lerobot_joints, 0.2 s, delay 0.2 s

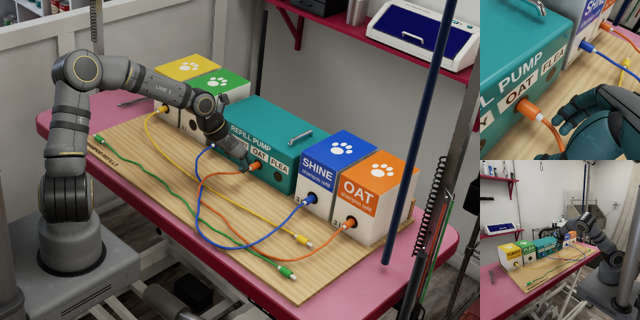R joints -55 37 -64 106 21 33 84, 553 -21 922, 41 29 -87, 11 -96 -27, 35, tips 13 15 104, 18 63 105, 3 62 106. Torso joints 512. Base. Camera -537 -992 1889, 63 55 -55, 69 -72 7
{"j1.pos": -54.7, "j2.pos": 37.3, "j3.pos": -63.5, "j4.pos": 105.7, "j5.pos": 21.1, "j6.pos": 32.6, "j7.pos": 83.8, "grip.pos": 43, "thumb_x.pos": 13.0, "thumb_y.pos": 15.3, "thumb_z.pos": 104.5, "index_x.pos": 17.9, "index_y.pos": 63.3, "index_z.pos": 105.2, "middle_x.pos": 3.2, "middle_y.pos": 62.3, "middle_z.pos": 105.6, "t1.pos": 512.2, "forward.pos": 0.0, "left.pos": 0.0, "turn_left.pos": 0.0}

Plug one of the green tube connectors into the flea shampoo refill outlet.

{"j1.pos": -75.8, "j2.pos": 27.7, "j3.pos": -70.8, "j4.pos": 118.0, "j5.pos": 12.5, "j6.pos": 22.7, "j7.pos": 79.8, "grip.pos": 44, "thumb_x.pos": 12.9, "thumb_y.pos": 15.5, "thumb_z.pos": 104.5, "index_x.pos": 17.6, "index_y.pos": 63.4, "index_z.pos": 105.0, "middle_x.pos": 3.3, "middle_y.pos": 62.3, "middle_z.pos": 105.9, "t1.pos": 512.1, "forward.pos": 0.0, "left.pos": 0.0, "turn_left.pos": 0.0}
